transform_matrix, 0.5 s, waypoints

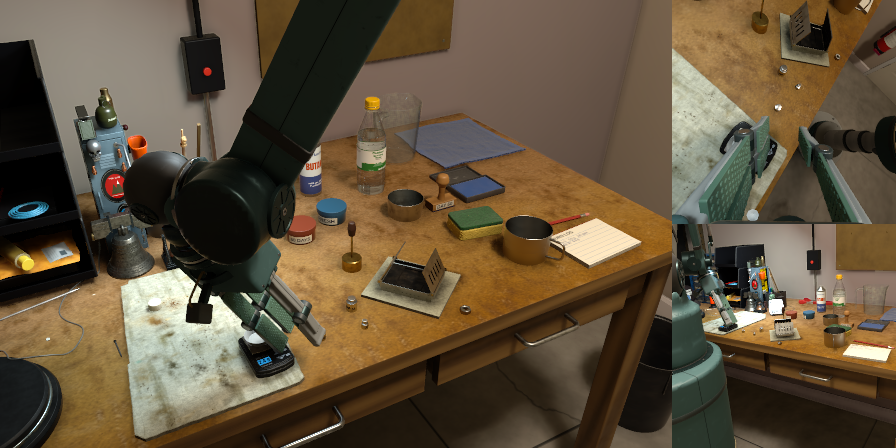R 578 377 846, -1 -49 -87, -77 -55 32, 50. Camera -50 590 1426, 78 -35 -52, -42 -91 -1
matrix: 0.639 -0.769 -0.009 0.578 -0.674 -0.555 -0.488 0.377 0.370 0.318 -0.873 0.846; gripper: 0.050

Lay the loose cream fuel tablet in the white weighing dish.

matrix: 0.656 -0.755 -0.001 0.606 -0.673 -0.585 -0.453 0.398 0.341 0.298 -0.891 0.869
